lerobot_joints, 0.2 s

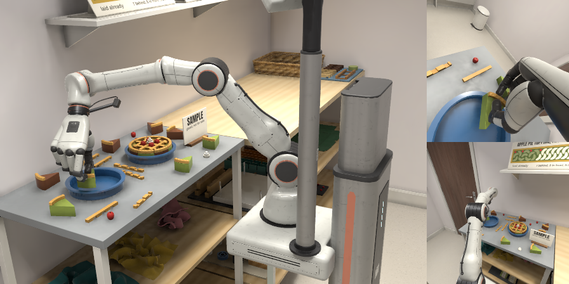R joints -21 34 66 3 102 -130, 589 329 932, 2 -4 -100, -41 91 -5, 2, tips 25 49 154, 26 81 156, 9 64 89, -15 61 80, -31 60 72. Torso joints 365. Base. Camera -468 1327 1564, 48 -80 -35, -86 -50 -4
{"j1.pos": -20.7, "j2.pos": 33.5, "j3.pos": 65.9, "j4.pos": 3.0, "j5.pos": 101.5, "j6.pos": -129.6, "grip.pos": 2, "thumb_x.pos": 24.8, "thumb_y.pos": 48.6, "thumb_z.pos": 154.1, "index_x.pos": 25.8, "index_y.pos": 80.5, "index_z.pos": 156.3, "middle_x.pos": 9.3, "middle_y.pos": 64.1, "middle_z.pos": 88.7, "ring_x.pos": -14.7, "ring_y.pos": 60.6, "ring_z.pos": 79.7, "little_x.pos": -31.4, "little_y.pos": 59.7, "little_z.pos": 72.4, "t1.pos": 364.7, "forward.pos": 0.0, "left.pos": 0.0, "turn_left.pos": 0.0}

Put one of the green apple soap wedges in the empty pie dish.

{"j1.pos": -20.6, "j2.pos": 33.9, "j3.pos": 67.7, "j4.pos": 4.1, "j5.pos": 99.2, "j6.pos": -129.8, "grip.pos": 0, "thumb_x.pos": 25.5, "thumb_y.pos": 55.0, "thumb_z.pos": 151.8, "index_x.pos": 26.9, "index_y.pos": 73.7, "index_z.pos": 152.9, "middle_x.pos": 9.3, "middle_y.pos": 64.1, "middle_z.pos": 88.6, "ring_x.pos": -14.8, "ring_y.pos": 60.4, "ring_z.pos": 79.6, "little_x.pos": -30.8, "little_y.pos": 59.7, "little_z.pos": 72.3, "t1.pos": 364.7, "forward.pos": 0.0, "left.pos": 0.1, "turn_left.pos": 0.0}
